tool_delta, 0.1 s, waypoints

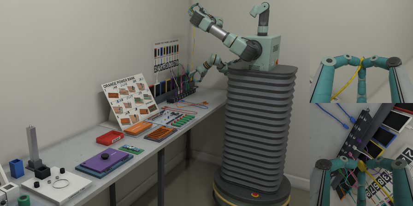R 282 495 2278, -65 68 35, -60 -73 31, 22, tips 0 -19 132, 16 10 133, -17 10 133. L 258 -21 2300, -76 -43 49, 36 -91 -23, 7, tips 0 10 131, 12 -5 133, -11 -5 133. Base. Camera 679, 0 29 96, 100 0 0

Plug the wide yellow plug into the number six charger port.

R500500500500500500499t500500500i500500500m501499500 L501500500500499499499t500485488i476513477m524512477 B500500500
